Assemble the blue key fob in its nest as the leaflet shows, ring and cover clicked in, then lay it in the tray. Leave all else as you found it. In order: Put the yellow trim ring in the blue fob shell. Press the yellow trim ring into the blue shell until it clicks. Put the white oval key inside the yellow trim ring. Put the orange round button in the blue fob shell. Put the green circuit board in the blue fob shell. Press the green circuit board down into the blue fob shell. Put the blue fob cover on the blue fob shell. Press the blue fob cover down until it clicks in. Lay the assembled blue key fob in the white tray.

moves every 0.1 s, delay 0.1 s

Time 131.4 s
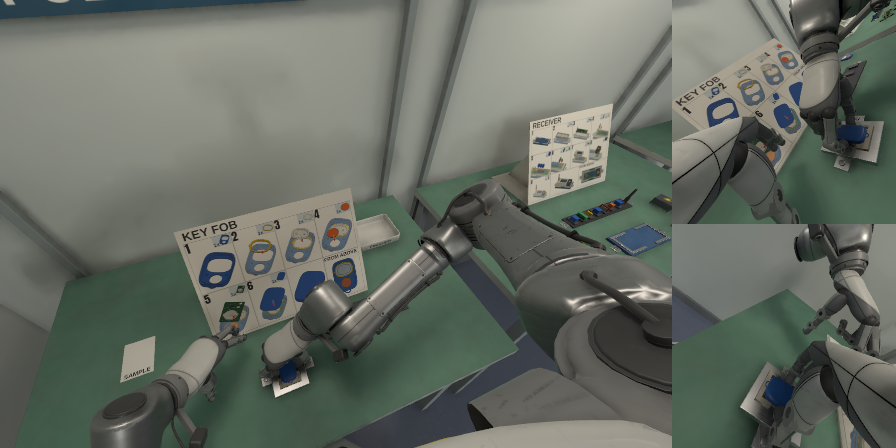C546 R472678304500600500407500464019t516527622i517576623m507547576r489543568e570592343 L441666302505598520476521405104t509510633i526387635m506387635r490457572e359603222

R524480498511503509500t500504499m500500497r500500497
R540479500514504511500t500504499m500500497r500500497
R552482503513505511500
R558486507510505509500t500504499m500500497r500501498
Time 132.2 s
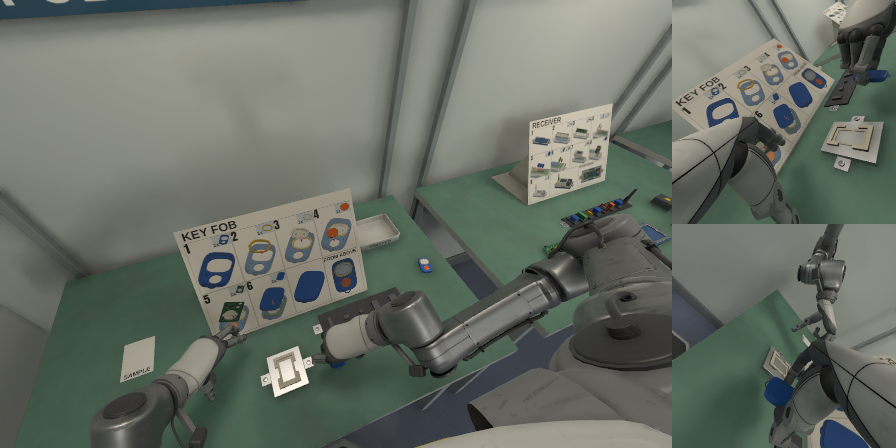C546 R502666309481595524404488474018t516527622i517576624m507547570r489544563e616591318 L440666302505598520476521405104t509510633i526387635m506387635r490457572e358603222

R553495527500505501500
R550496531499505501500
R548497535499505501500
R543497540499506501500
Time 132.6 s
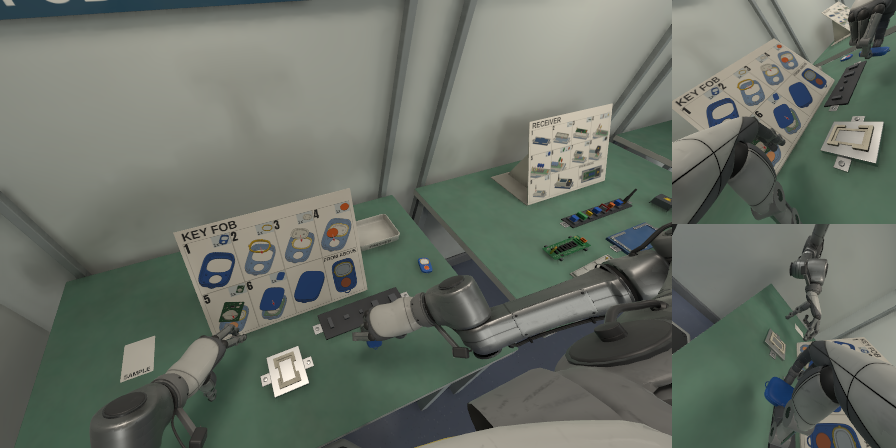C546 R524664320481595526403485480019t516527622i517576624m507548569r489545562e632576306 L440666302505598520476521405104t509510633i526387635m506387635r490457572e358603222

R538498544499506501500
R531499548499506501500
R526499552500505501500
R520499554500505501500
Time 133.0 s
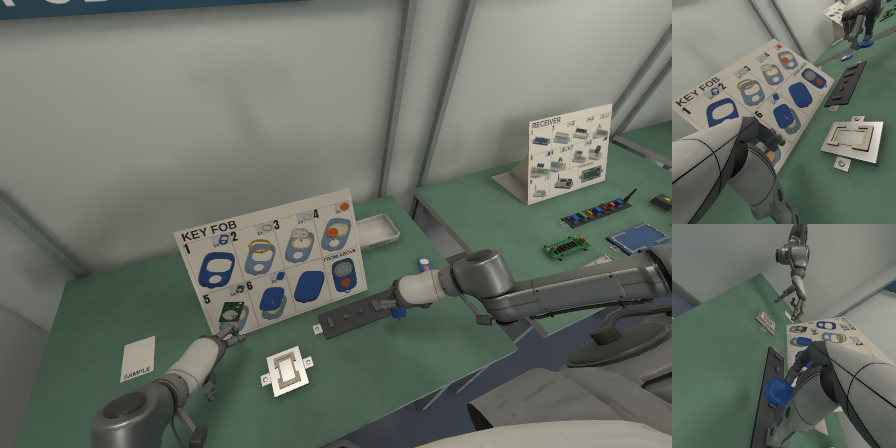C546 R540663337481595525402483489019t516527622i517576624m507548569r489545562e636568301 L440666303505598520476521405104t509510633i526387635m506387635r490457572e358603222

R515499556500505501500
R508500556499506501500
R502501557499506501500
R497501557499506501500e479512526
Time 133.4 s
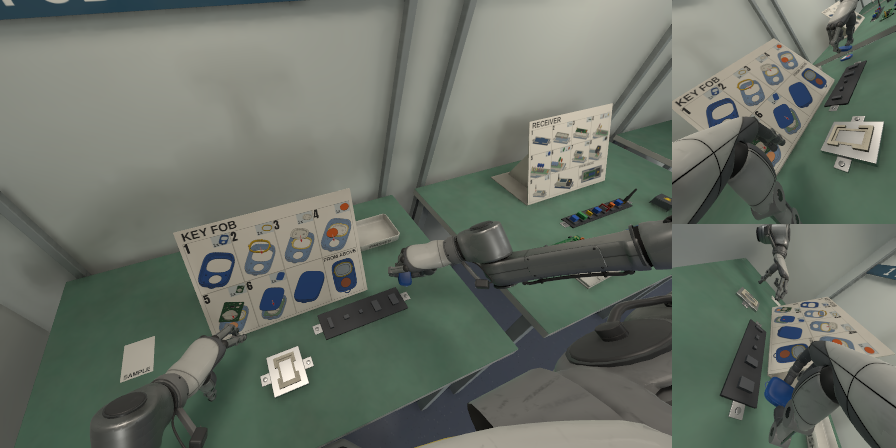C546 R547663360481595525402481496019t516527622i517576624m507548569r489545562e632567308 L440666302505598520476521405104t509510633i526387635m506387635r490457572e358603222

R493501557499505500500
R489502556497505498500
R484502556494506496500
R480503555491506494500
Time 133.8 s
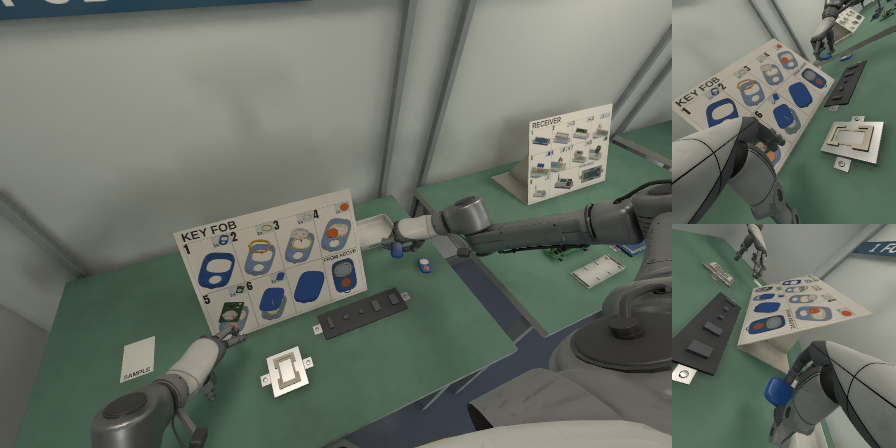C546 R544665384482596523402480504019t516527622i517576624m507548569r489545562e622571320 L440666302505598520476521405104t509510633i526387635m506387635r490457572e358603222

R478503554489506492500
R478504547487505490500
R481505538486504489500
R487503522491502491500
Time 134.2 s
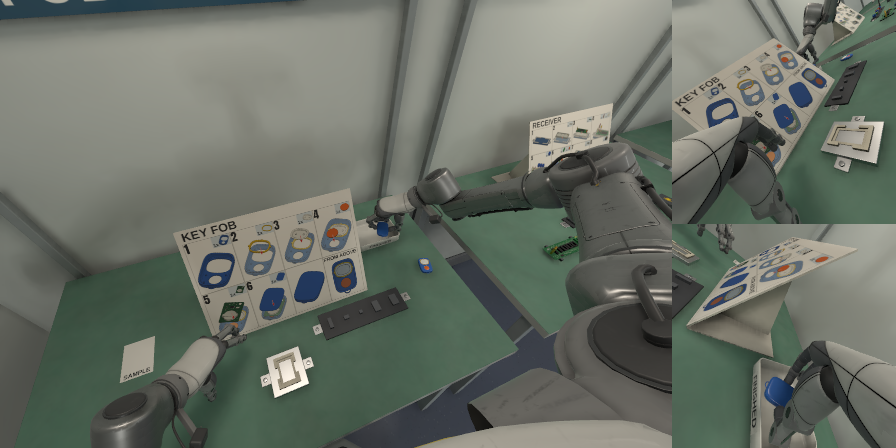C546 R537667405492599508401491514019t516527622i517576624m507548569r489545562e600570338 L441666302505598520476521405104t509510633i526387635m506387635r490457572e359603222

hold
hold
R502499497
hold
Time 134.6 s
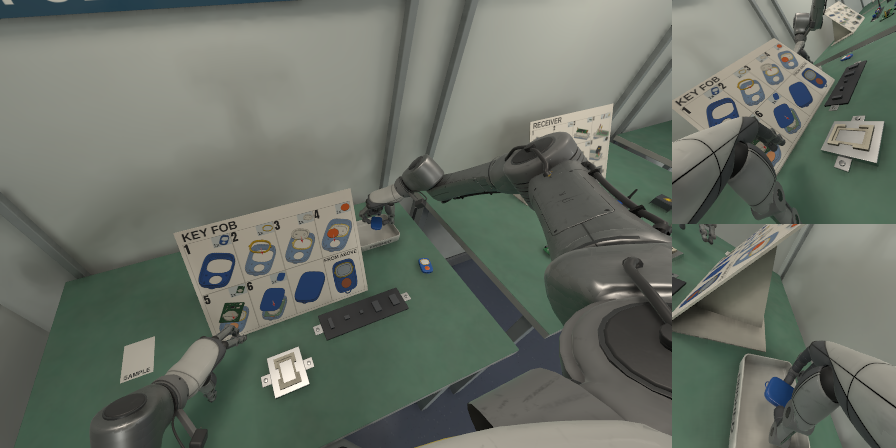C546 R534668411500600500401500516019t516527622i517576624m507548569r489545562e588570344 L441666302505598520476521405104t509510633i526387635m506387635r490457572e359603221

hold
R499501499 L499495499500501500500
R500502498 L498490495501503500500
R501505498 L495484488502506499500
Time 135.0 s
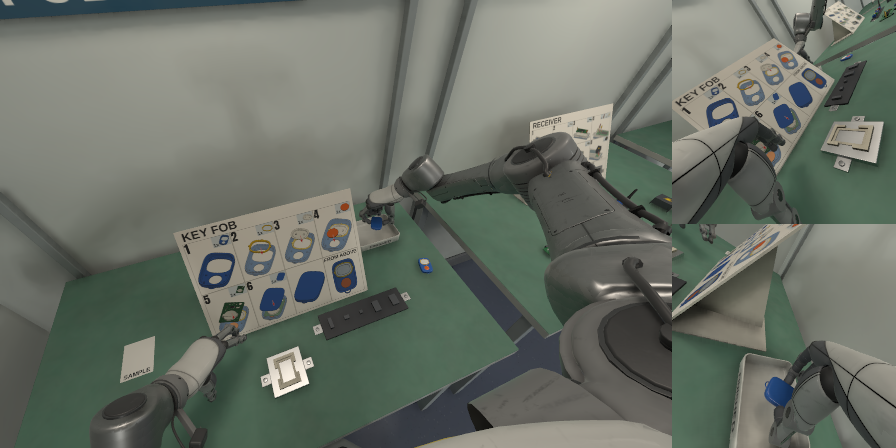C546 R534668411500600500401500516019t516527622i517576624m507548569r489545562e588571344 L441665302505598520475521405104t509510633i526387635m506387635r490457572e359602222

R501508498 L492481480502508499500
R500512498 L489481473503510498500
R499514499 L487483468503511498500
R499515499 L485485465503511498500
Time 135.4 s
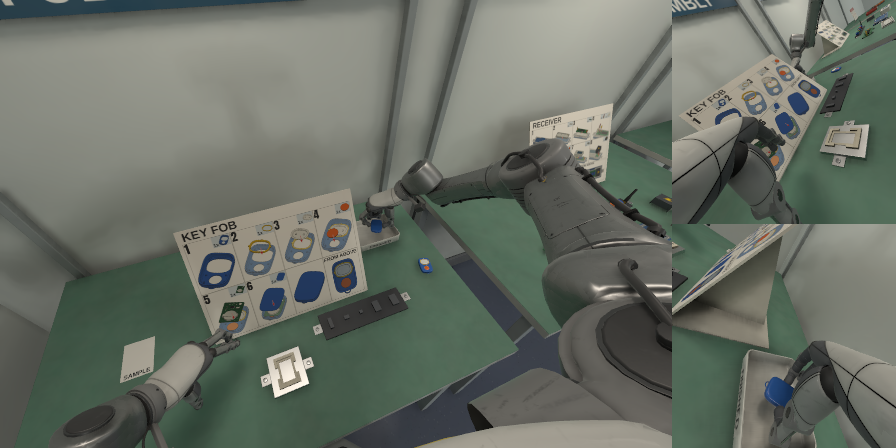C546 R535673411500600500401500516019t516527622i517576624m507548569r489545562e586576344 L437657294510597523464525410104t509510633i526387635m506387635r490457572e352590210

R500512499 L486486466503511498500
R501510499 L486488467503510499500
R500507499 L487490468502510499500
R500506499 L490493474502508499500
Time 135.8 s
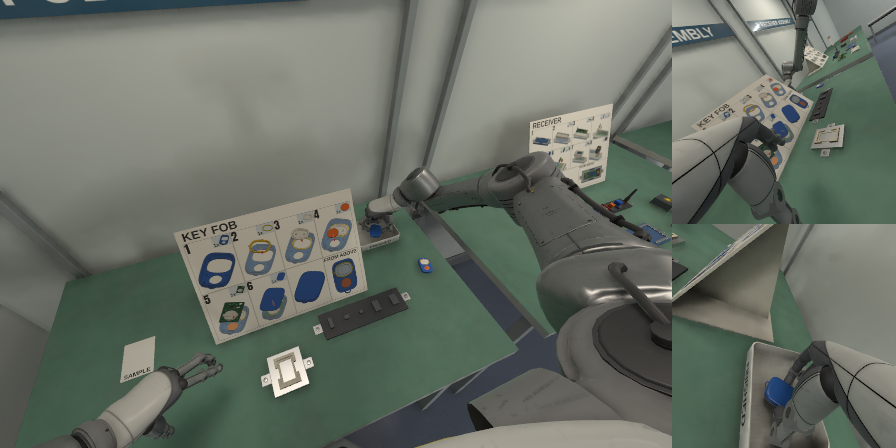C546 R535678411500600500401500516019t516527622i517576624m507548569r489545562e584579344 L432652282514596525453529417104t509510633i526387635m507387635r490457572e350579198

R500506499 L493496482501506499500
L496499490
R500502499
hold
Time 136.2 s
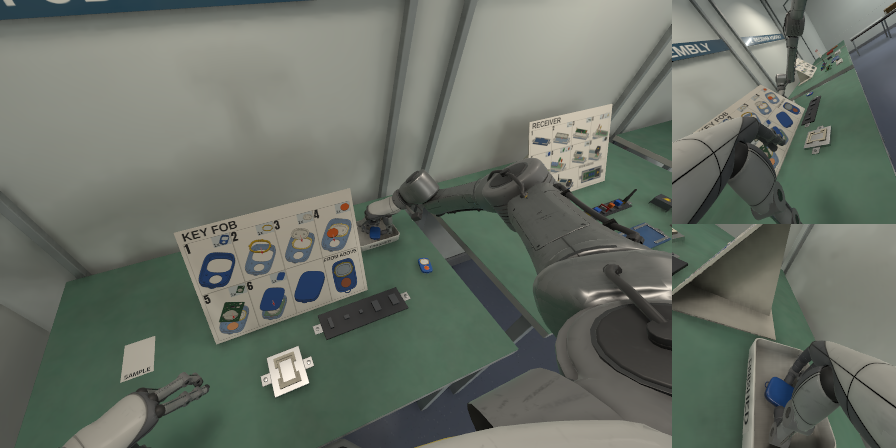C546 R534680412500600500401500516019t516527622i518576623m507548569r489545562e583582344 L429650275517595525446531421104t509510633i526387635m507387635r490457572e351573188

hold
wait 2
L500499500
L501498500
hold
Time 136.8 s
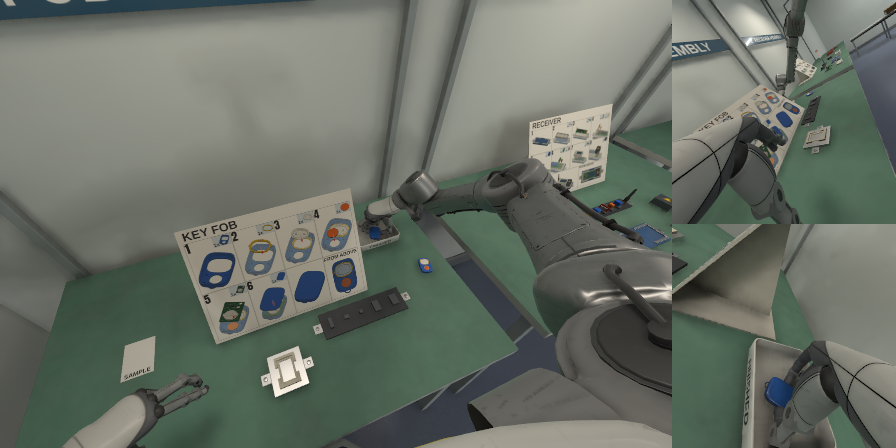C546 R534680412500600500401500516019t516526622i518575623m507548569r489545562e583582344 L429650275517595525446531421104t509510633i526387635m507387635r490457572e351573188

L501499500
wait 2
Rt501503500i500498500
Rt500501500i500499500
Rt500499500i500501500
Rt500499500
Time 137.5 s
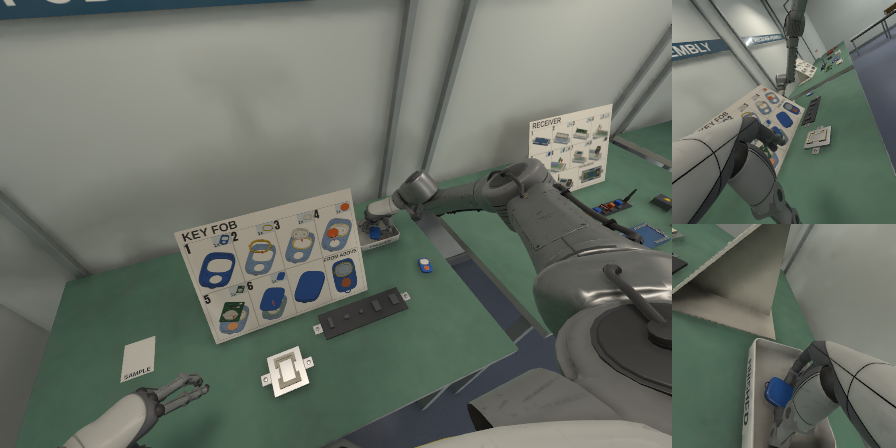C546 R534680412500600500401500516020t516526622i518575623m507548569r489545562e583582344 L429650275517595525446531421104t509510633i526387635m507387635r490457572e351573188

Rt500499500i500502500
Rt500498500
Rt499497500i499503500
Ri499503501
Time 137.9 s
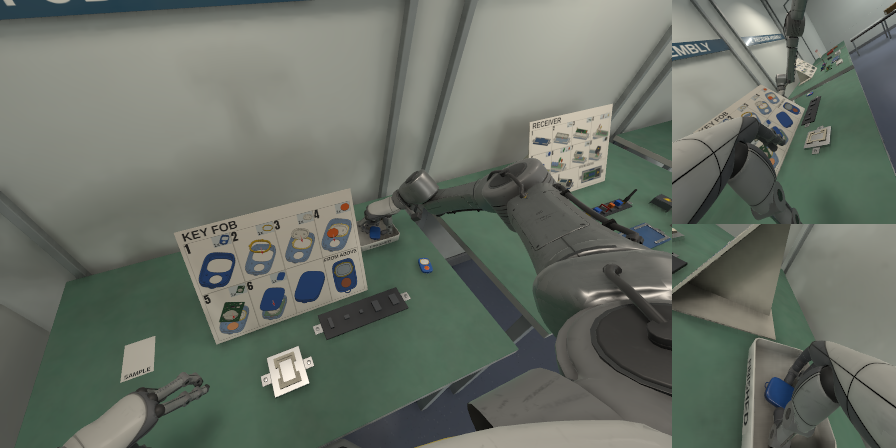C546 R534680412500600500401500516021t516525621i518577622m507548569r489545562e583582344 L429650275517595525446531421104t509510633i526387635m507387635r490457572e351573188

R502495498t499497501i499504501
R502485497
R505470494i500501500m500500502r500500501
R509456488i500499500m500499506r500499505
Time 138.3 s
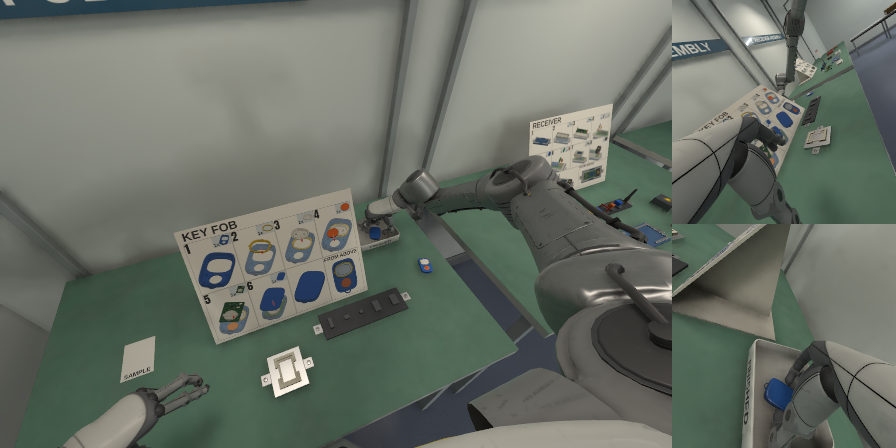C546 R535678411500600500401500516026t515522622i517580623m507548569r489545562e585579344 L429650275517595525446531421104t509510633i526387635m507387635r490457572e351573188

R516451479m500499508r500499506
R522453471r500499506
R527460465m500500504r500499504
R530467461m500500503
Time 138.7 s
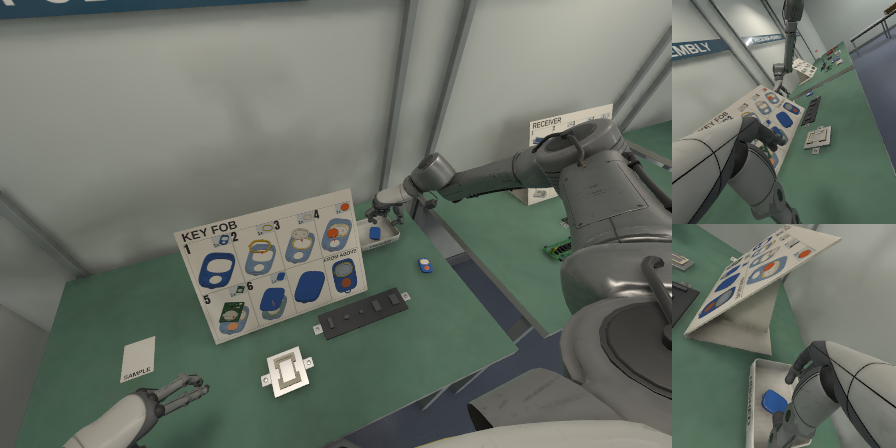C546 R540661404500600501401500516026t515521622i517579623m507547577r489544568e599561341 L429650275517595525446531421104t509510633i526387635m507387635r490457572e351573188

R529475462
R524483468r500500501
R516490478
R508496489
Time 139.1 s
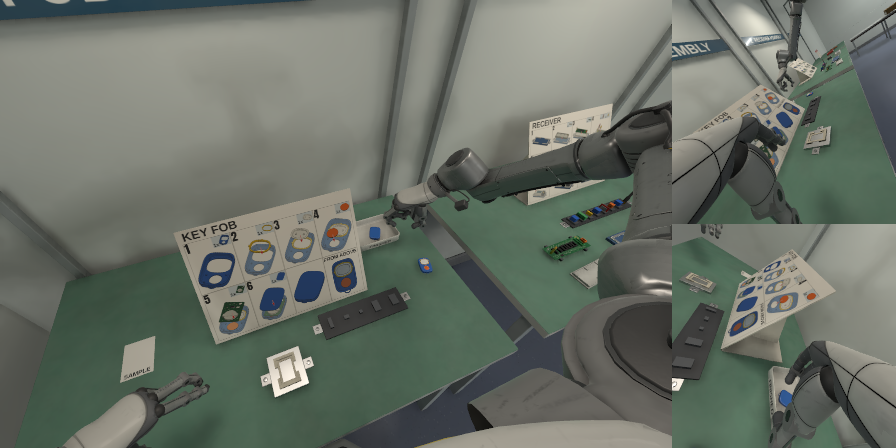C546 R551650390500600501401500516026t515521622i517579623m507547580r489543571e614549331 L429650275517595525446531421104t509510633i526387635m507387635r490457572e350573188

R502498497
hold
hold
hold
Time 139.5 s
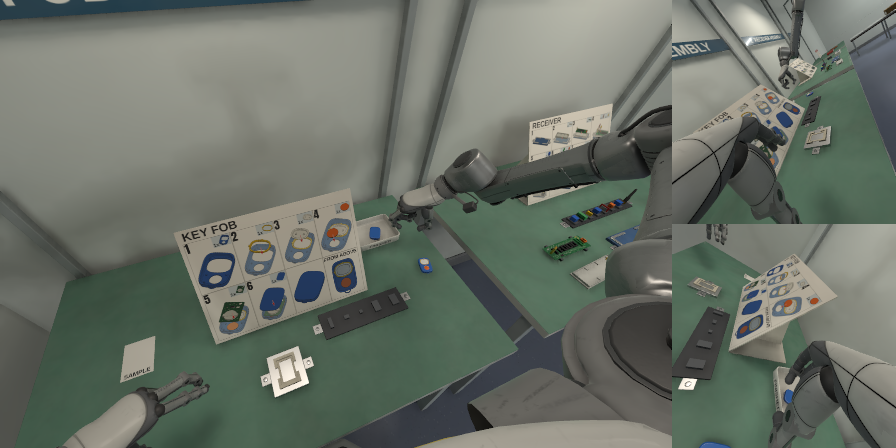C546 R553649387500600500401500516026t515521622i517579623m507547580r489543571e616548329 L429650275517595525446531421104t509510633i526387635m507387635r490457572e350573188

hold
R501499498
R500499498
R500499498
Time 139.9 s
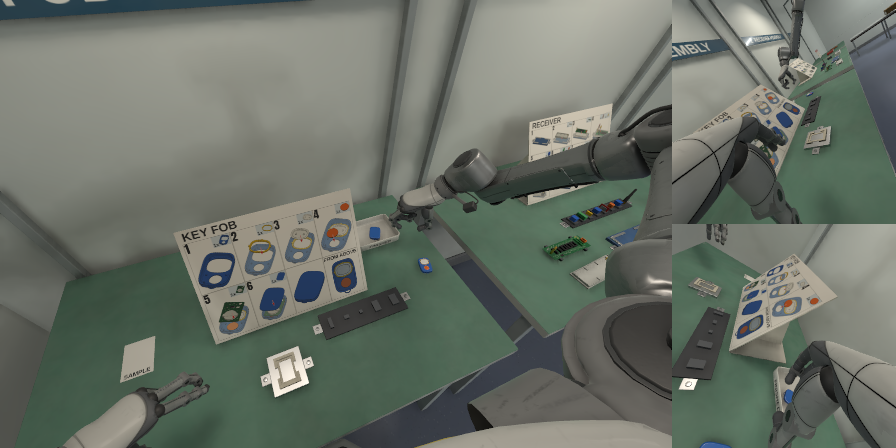C546 R553649387500600500401500516026t515521622i517579623m507547580r489543571e616547329 L429650275517595525446531421104t509510633i526387635m507387635r490457572e350573188

hold
hold
hold
hold
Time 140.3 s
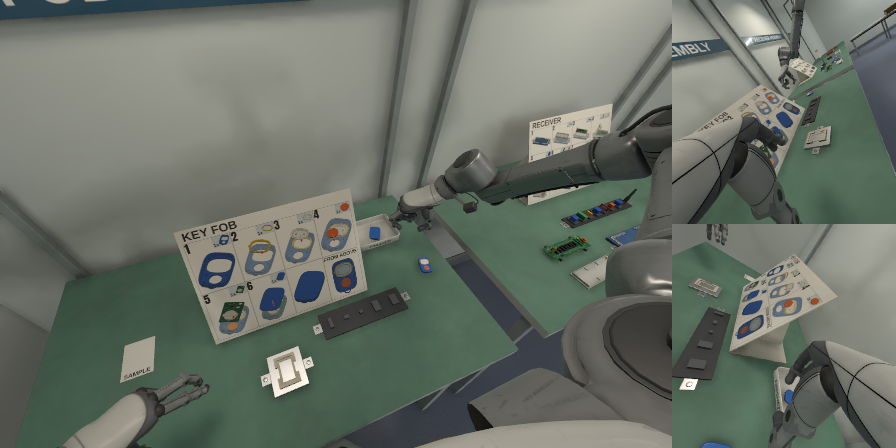C546 R553649387500600500401500516026t515521622i517579623m507547580r489543571e616547329 L429650275517595525446531421104t509510633i526387635m507387635r490457572e350573188

hold
hold
hold
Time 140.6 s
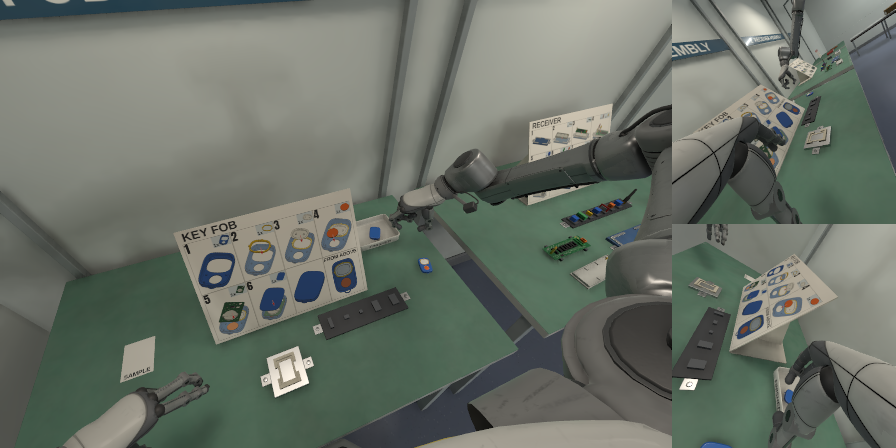C546 R553649387500600500401500516026t515521622i517579623m507547580r489543571e616547329 L429650275517595525446531421104t509510633i526387635m507387635r490457572e350573188

hold
hold
hold
hold
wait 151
done
